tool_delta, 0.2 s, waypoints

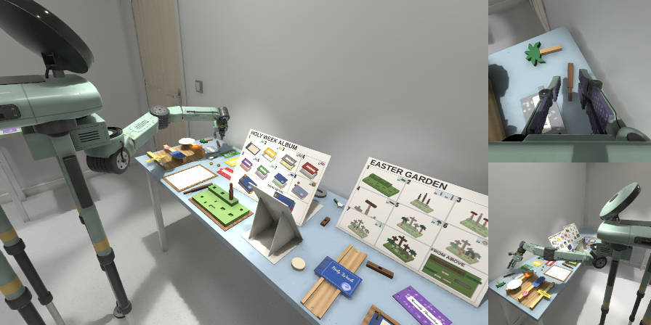R -160 564 1471, -19 78 60, 96 0 29, 32. Base. Camera 1439, 1 46 89, 100 -2 0

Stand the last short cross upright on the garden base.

R499500502500501500501 B500500500
